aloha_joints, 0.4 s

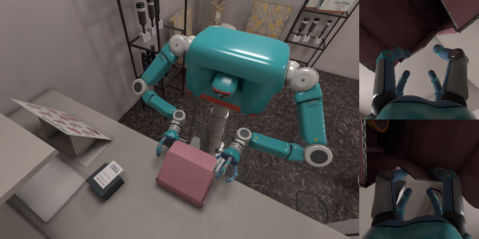R joints 30 38 -72 116 -46 -70 119, 471 -128 985, 98 15 -12, 17 -44 88, 55, tips 0 -35 124, 31 0 123, 0 33 123, -33 0 123. L joints 32 41 -76 124 -44 -76 95, 441 131 1005, 98 -16 -12, -14 -6 -99, 70, tips 0 44 124, 31 0 121, 0 -39 123, -39 0 123. Torso joints 553. Base. Camera 747 93 1696, -55 -28 -79, -47 88 1
[0.552, 0.714, -1.329, 2.160, -0.775, -1.331, 1.659, 0.56, 0.000, 0.044, 0.124, 0.031, 0.000, 0.121, 0.000, -0.039, 0.123, -0.039, 0.000, 0.123, 0.524, 0.661, -1.260, 2.016, -0.794, -1.220, 2.076, 0.43, 0.000, -0.035, 0.124, 0.031, 0.000, 0.123, 0.000, 0.033, 0.123, -0.033, 0.000, 0.123, 0.553, 0.000, 0.000, 0.000]

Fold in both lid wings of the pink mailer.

[0.580, 0.933, -1.271, 2.416, -0.476, -1.349, 1.567, 0.63, 0.000, 0.046, 0.124, 0.045, 0.000, 0.123, 0.000, -0.047, 0.123, -0.046, 0.000, 0.123, 0.523, 0.661, -1.259, 2.010, -0.798, -1.216, 2.086, 0.43, 0.000, -0.034, 0.124, 0.020, 0.000, 0.119, 0.000, 0.033, 0.123, -0.033, 0.000, 0.123, 0.554, 0.000, 0.000, 0.000]
